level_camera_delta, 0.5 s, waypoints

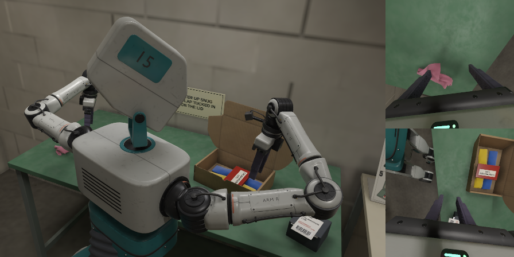R 252 637 904, -13 99 9, 58 0 82, 40. L -471 745 1372, -14 99 -3, 16 0 -99, 118. Camera 901, 2 47 88, 100 -5 0

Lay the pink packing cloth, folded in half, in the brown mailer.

R500500500 L390500540499516511501
